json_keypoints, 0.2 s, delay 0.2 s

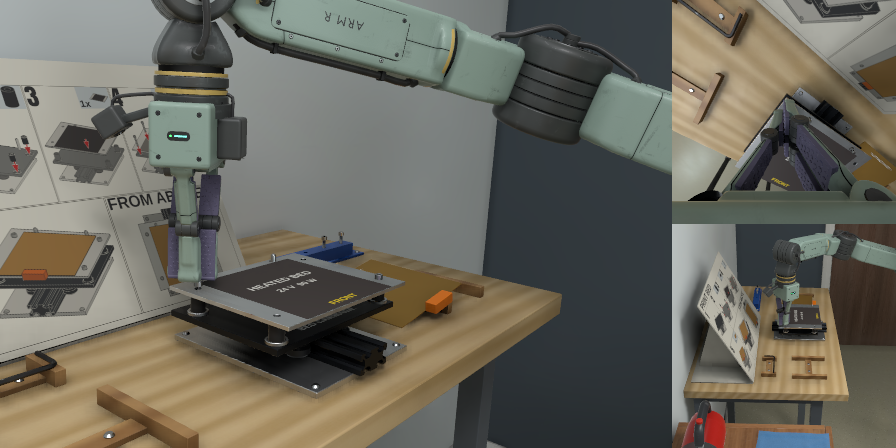R 442 615 88, 0 0 -100, 96 -27 0, 0. Base. Camera -159 628 259, 95 -24 -21, -23 -97 5
{"arm": {"points": [441.4, 614.7, 207.7, 432.1, 617.8, 87.7, 451.3, 612.4, 87.7]}, "base": [0.0, 0.0, 0.000]}

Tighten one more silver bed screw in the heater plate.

{"arm": {"points": [443.2, 613.4, 205.7, 436.4, 620.1, 85.7, 451.4, 606.9, 85.7]}}
